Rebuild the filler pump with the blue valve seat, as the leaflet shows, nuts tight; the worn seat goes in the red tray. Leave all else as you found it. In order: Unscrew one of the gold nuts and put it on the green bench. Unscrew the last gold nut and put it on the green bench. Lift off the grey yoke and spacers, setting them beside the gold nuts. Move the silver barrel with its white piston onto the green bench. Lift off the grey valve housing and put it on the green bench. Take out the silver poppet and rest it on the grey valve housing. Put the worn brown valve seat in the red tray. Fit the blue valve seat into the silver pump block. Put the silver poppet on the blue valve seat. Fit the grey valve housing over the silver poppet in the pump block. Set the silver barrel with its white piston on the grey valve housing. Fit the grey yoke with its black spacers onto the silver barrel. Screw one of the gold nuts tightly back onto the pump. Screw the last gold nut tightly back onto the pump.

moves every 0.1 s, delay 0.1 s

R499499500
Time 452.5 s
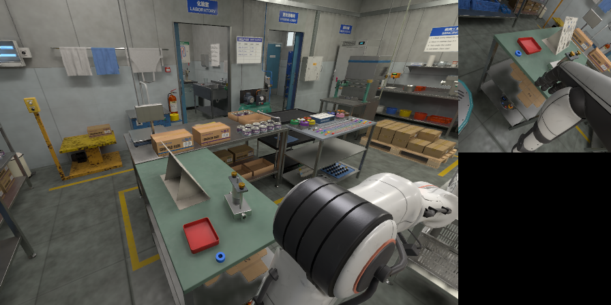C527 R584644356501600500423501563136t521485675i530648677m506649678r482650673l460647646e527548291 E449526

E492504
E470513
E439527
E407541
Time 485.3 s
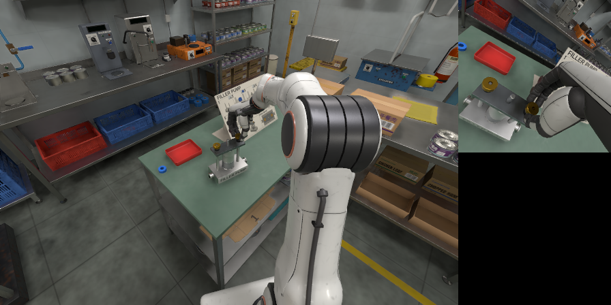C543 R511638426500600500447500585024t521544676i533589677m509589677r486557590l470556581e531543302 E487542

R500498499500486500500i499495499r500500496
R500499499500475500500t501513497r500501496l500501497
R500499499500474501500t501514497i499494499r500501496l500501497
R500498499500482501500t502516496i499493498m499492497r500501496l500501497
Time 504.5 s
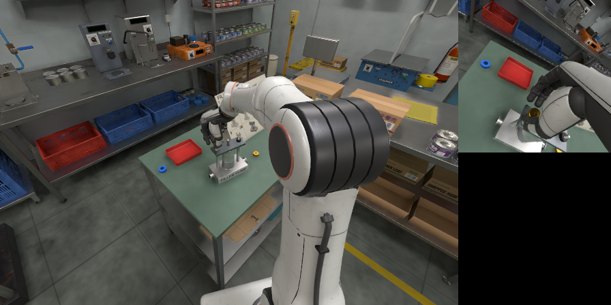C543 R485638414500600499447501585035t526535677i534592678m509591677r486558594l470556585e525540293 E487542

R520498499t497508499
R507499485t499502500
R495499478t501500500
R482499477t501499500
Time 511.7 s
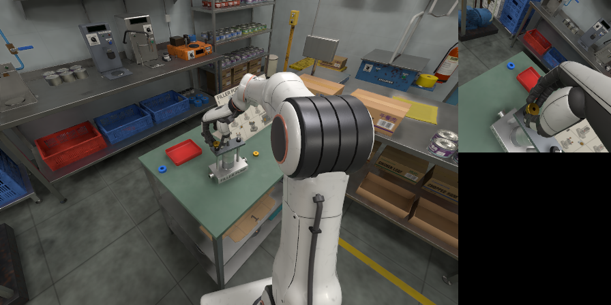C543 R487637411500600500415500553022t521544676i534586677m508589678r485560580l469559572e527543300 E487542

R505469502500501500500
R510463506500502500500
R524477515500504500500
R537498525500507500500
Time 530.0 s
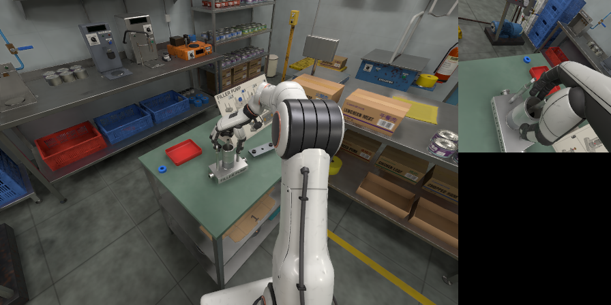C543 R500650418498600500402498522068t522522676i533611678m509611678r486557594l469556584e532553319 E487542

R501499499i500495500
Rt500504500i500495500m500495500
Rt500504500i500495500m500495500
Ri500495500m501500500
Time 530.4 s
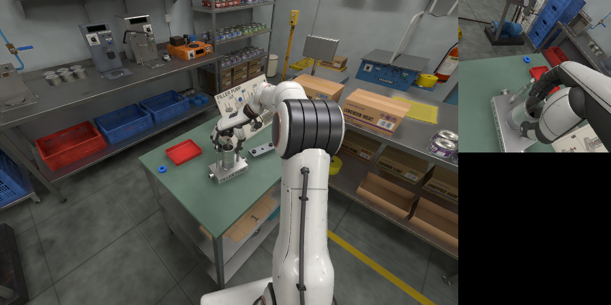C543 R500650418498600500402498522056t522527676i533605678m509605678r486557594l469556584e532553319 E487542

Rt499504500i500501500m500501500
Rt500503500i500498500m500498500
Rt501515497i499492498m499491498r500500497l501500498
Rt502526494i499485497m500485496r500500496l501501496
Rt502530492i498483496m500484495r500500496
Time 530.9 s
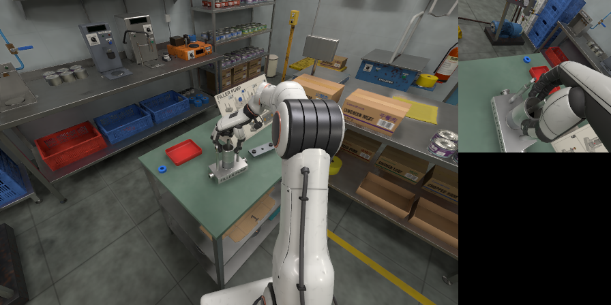C543 R500650418498600500402498522052t522531677i534603678m509604678r486557593l469556584e532553319 E487542

Rt502531492i498482496m500483495r500500496l501501496
Rr500500496l501501497
Rr500501496l501501497
Rr500501496l500501497
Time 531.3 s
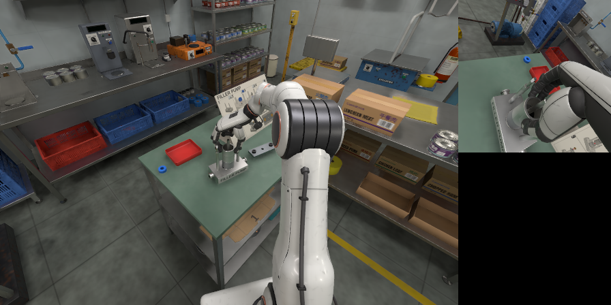C543 R500650418498600500402498522049t522532676i534601678m509603678r486557587l470557579e532553319 E487542

R501497499
R501493499r500501496l500501497
R500486499
R500474499r499501497l500501497
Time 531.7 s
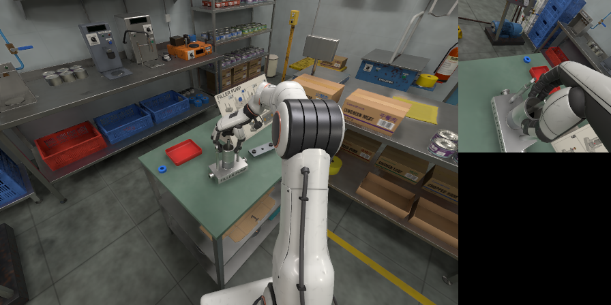C543 R500650418499600500402499522049t522531676i534601678m509603678r486558583l470559575e532553318 E487542

R500463499
R500451499r499502498
R499445499
R497443499
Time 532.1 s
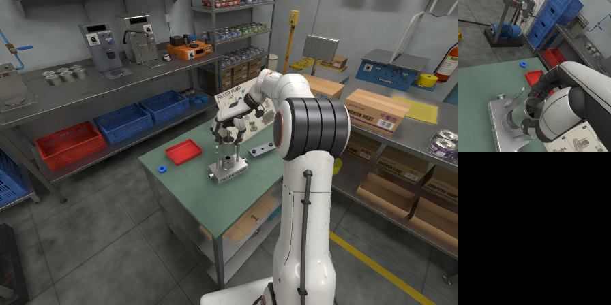C543 R500636418498600500402498522049t522531676i534601678m509603678r486559580l469560573e532551315 E487542

R489450498
R474464496
R460481494
R453502493
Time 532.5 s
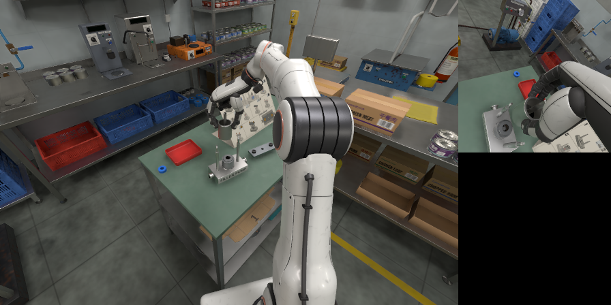C543 R494616418498600500403498522049t522531676i534601678m509603678r485560580l469560572e530549312 E487542

R451515493
R453520493
R454522493
R456525493
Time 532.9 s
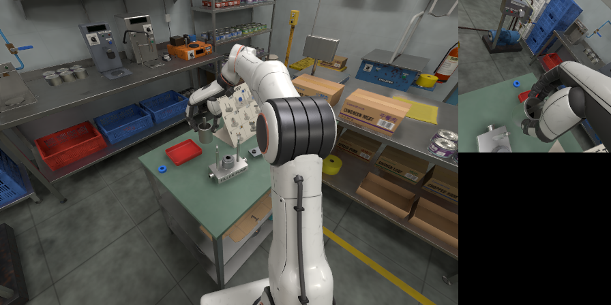C543 R474621416499600499402499522049t522531676i534601678m509603678r485560580l469560572e523549312 E487542

R460531494
R469537495
R478545496
R488549498t503532491r500501499
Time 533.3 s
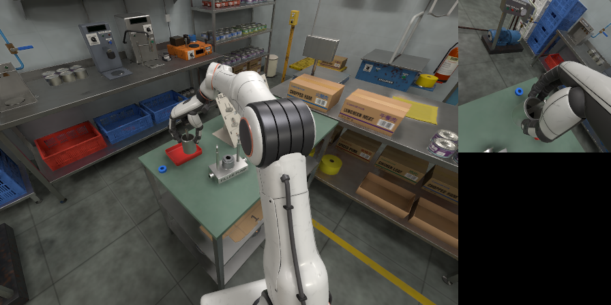C543 R455637413499600499402499522049t522531676i534601678m509603678r485560580l469560572e516552315 E487542

R495550499
R500551499
R502548499
R503540499
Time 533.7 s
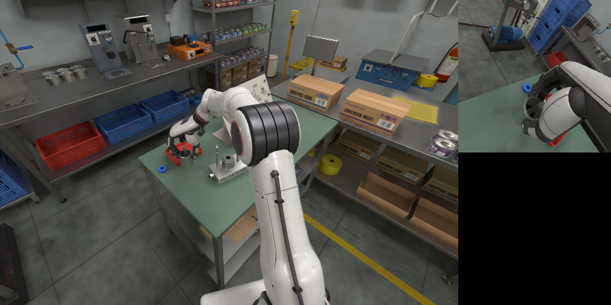C543 R452657413499600500402499522049t522531676i534601678m509603678r486561579l469560572e514556319 E487542

R503529499
R502517499
R502507500
R501501499
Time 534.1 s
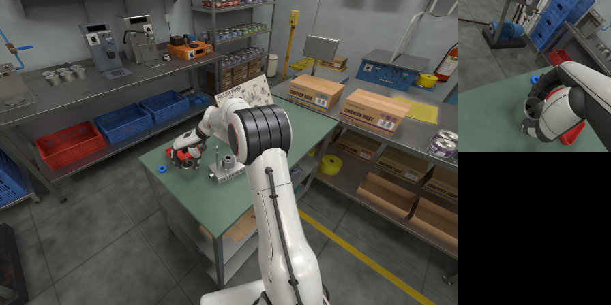C543 R452672413498600500402498522049t522531676i534601678m509603678r486561579l469560572e513560323 E487542

R502500499
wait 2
R502501499t502519496i499490498m500490497
R502500499t500503500i500498500m500498500
Rt500499500i500501500m500501500
Rt500499500i500501500m500501500
Rt500498500i500502500m500502500
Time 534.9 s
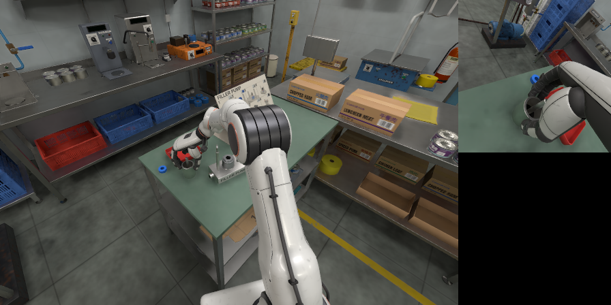C543 R453672413498600500402498522053t522530677i534603678m509605678r486561579l469560572e513560324 E487542

R501500499t500498500i500502500m500502500
Rt500492500i499507500m500507500r500498503l501498503
Ri499508500r500499505l500498505
R500496499t499495500i499505500m500504500r500496507l501497508
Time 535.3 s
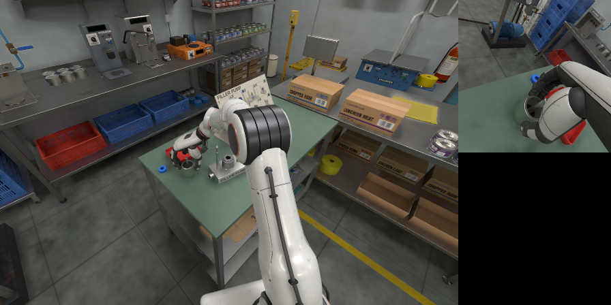C543 R453672413498600500402498522063t522525677i534608678m509610678r486559581l469558574e513560324 E487542

R500490499i500501500r500498508
R501479499m500499500r500500505l500500504
R501467499r500500506l500500502
R501454500r500500503l501499503
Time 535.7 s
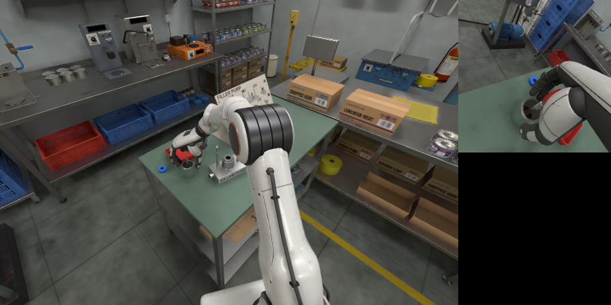C543 R453666413498600500402498522068t521522677i534611678m509612678r486558589l469557581e514558322 E487542

R501448500r500500503l501499503
R504445500r500500502
R510447500
R521452502
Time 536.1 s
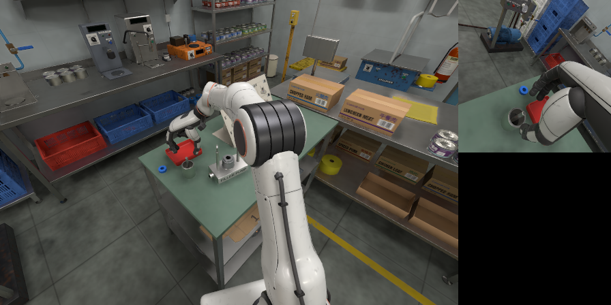C543 R454641414498600501402498522068t521522677i534611678m509611678r486557594l470556584e517552315 E487542

R532461503
R543471505
R550481505
R553487506
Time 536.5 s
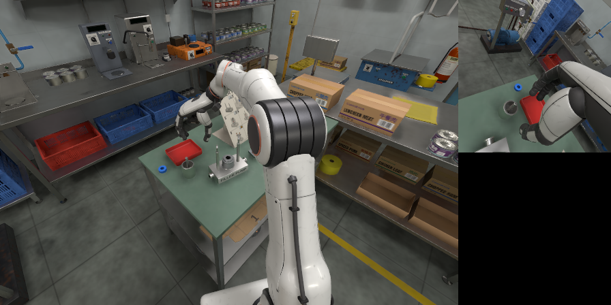C543 R468629415498600501402498522068t521522677i534611678m509611678r486557594l470556584e521550312 E487542

R553492506
R554499506
R550509506
R540526504
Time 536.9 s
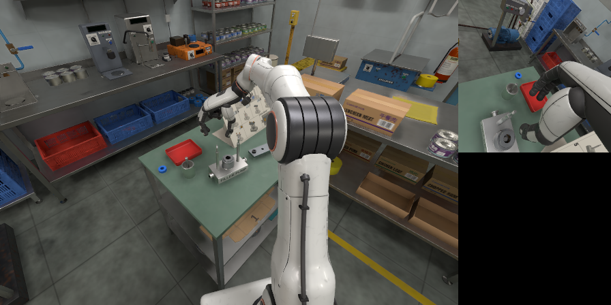C543 R493628418498600501403497522068t521522677i534611678m509611678r486557594l470556584e530550313 E487542

R526542502
R513551501
R505549500
R501540498
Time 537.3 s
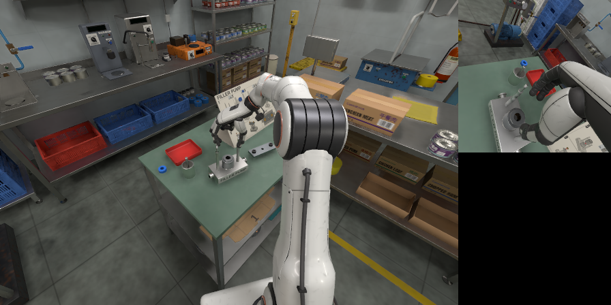C543 R500645419498600500402498522068t521522677i534611678m509611678r486557594l470556584e532552317 E487542

R500527498
R500513499501500500500
R500503499
hold
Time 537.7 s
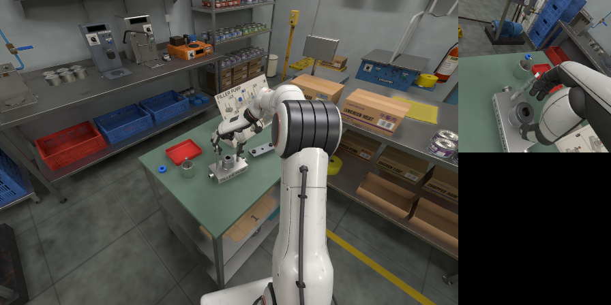C543 R500655419498600500402498522068t521522677i534611678m509611678r486557594l470556584e532555320 E487542

hold
R499509499
R498518499
R498524498
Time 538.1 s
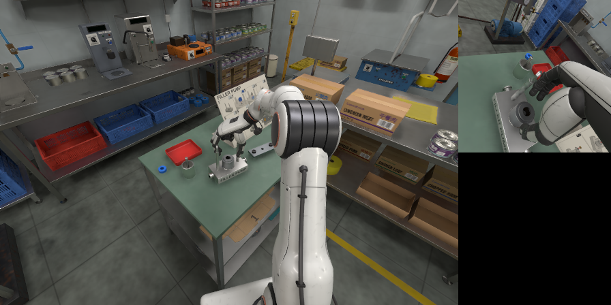C543 R500658419498600500402498522068t521522677i534611678m509611678r486557594l470556584e532555321 E487542

R499522499
R500516499
R501508499
hold
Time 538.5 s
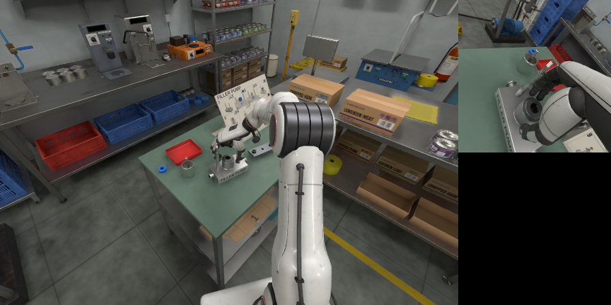C543 R500667419498600500402498522068t521522677i534611678m509611678r486557594l470556584e532558324 E487542

hold
hold
Rt500503500i500497500m500496500
Rt500505500i500495500m500494500
Rt500505500i500495500m500494500
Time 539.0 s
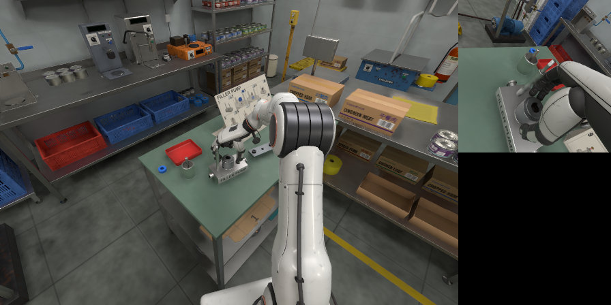C543 R500667419498600500402498522065t521523677i534609678m509609678r486557594l470556584e532558324 E487542

Rt500504500i500495500m500494500
Rt500504500i500495500m500494500
Rt500504500i500494500m500499499
Rt500504500i500494500
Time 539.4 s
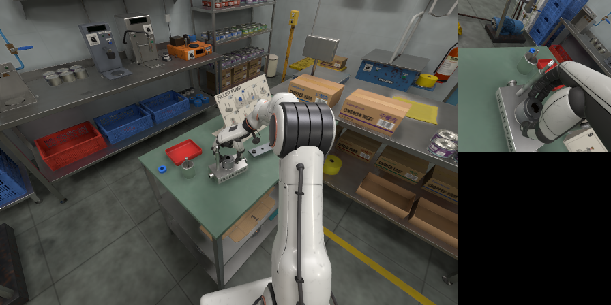C543 R500667419498600500402498522055t521528677i534604678m509604679r486557594l470556584e532558324 E487542

Rt500504499i500498499m500496498
Rt501514497i499493498m500490498r500500496l501500498
Rt502524495i498488497m499485497l501501496
Rt502527494i498486497m499485496r500500496
Rm499485496r500500496l501501496
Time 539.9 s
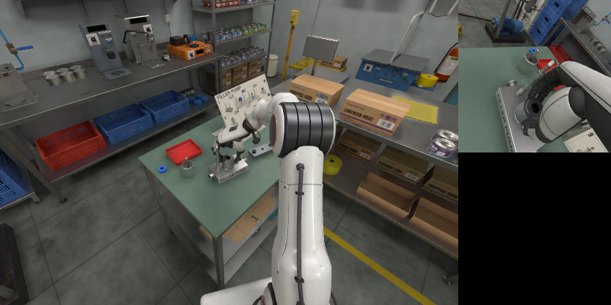C543 R500667419498600500402498522050t522530676i534601678m509602678r486557591l470556582e532558324 E487542

Rt502527494r500500496l501501497
Rm500485496r500501496l500501497
Rr500501496l500501497
hold
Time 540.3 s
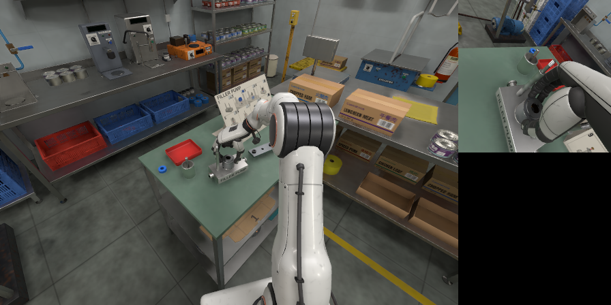C543 R500667419498600500402498522050t522531676i534601678m508602678r486558586l470558577e532558324 E487542

R501495499r499501496l500501497
R501490499
R500480499r499501497l500501497
R500471499
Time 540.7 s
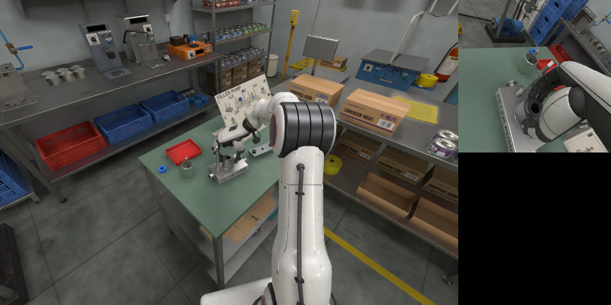C543 R500666418498600500402498522050t522531677i534601678m509602678r486558582l469559574e532557323 E487542

R500459499r500502498
R500449500
R500443500
R500443499
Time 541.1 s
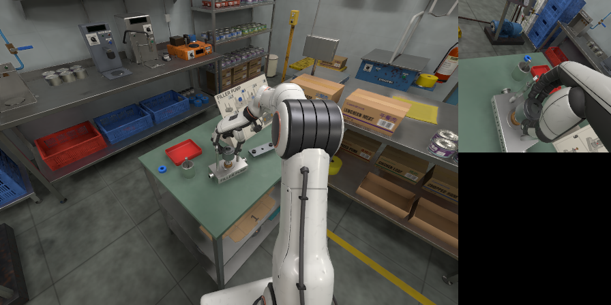C543 R500647419498600501402498522050t522530677i534601678m509602678r486560580l469559572e532552317 E487542

R500444497
R500447493
R500465478
R500487463
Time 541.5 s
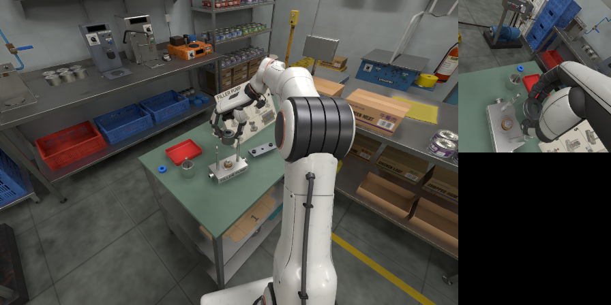C543 R500625416498600501402498522050t522530677i534601678m509602678r486560580l469559572e532547309 E487542

R500510456
R500524457t500527493r500501499
R500533458
R500533459
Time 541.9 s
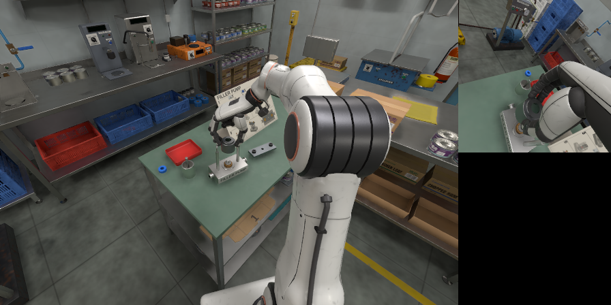C543 R499629401498600501403498522050t522530677i534601678m509602678r486560580l469559572e531542298 E487542

R500534461
R501536463
R501541470
R501545478
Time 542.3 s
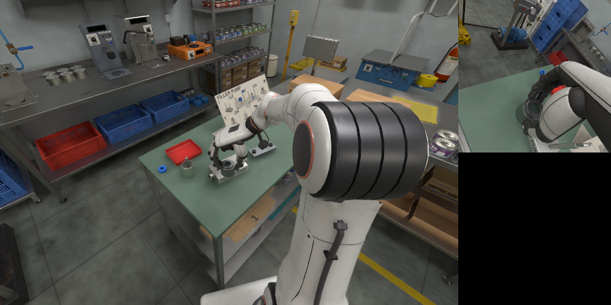C543 R499648382498600501403498522050t521530676i534600678m509602678r486561579l469559572e531538288 E487542

R500549487
R500549494
R501542498
R501531499
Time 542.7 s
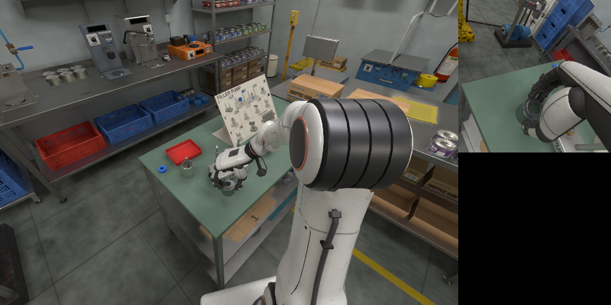C543 R499667378498600500402498522050t521530676i534600678m509602678r486561579l469559572e531540295 E487542

R500520499
R500510499
R501502499
R501500499
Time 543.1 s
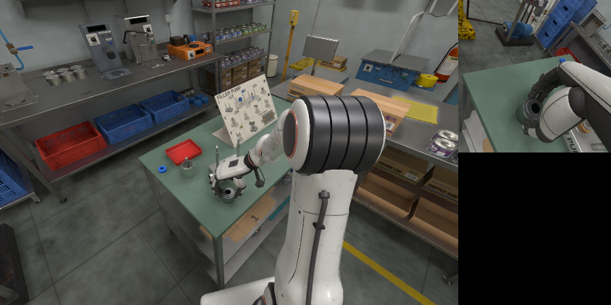C543 R499678378498600500402498522050t521530676i534600678m509602678r486561579l469559572e532543301 E487542

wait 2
Rt501514498i499494499m500492498
Rt500501500i500500501m500499500
Rt500499500i500501500m500501500
Rt500499500i500502500m500502500
Rt500499500m500502500
Rt500498500i500503500m500503500
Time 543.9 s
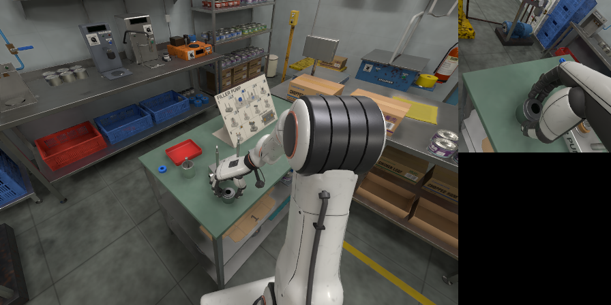C543 R499678378498600500402498522054t521528677i534602678m509604678r486561579l469559572e532543301 E487542

Rt500492500i500508500m500508500r500498505l501498504
R500498500t500493500m500506500l500498504
R500496500t501496500r500498510l501498508
R501491499r500499507l501498506
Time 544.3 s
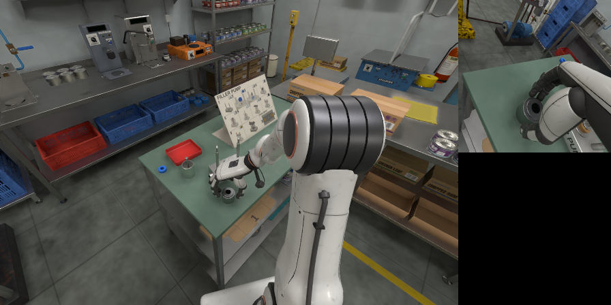C543 R499678378498600500402498522067t521522677i534609678m509611678r486559583l469557575e532543301 E487542

R501480499l500500504
R500468499t500507500i500495500m500495500r500499505l500499505
R500456499t500512500i500490500m500489500
R500450501t500512500i500488500m500487500l501499503
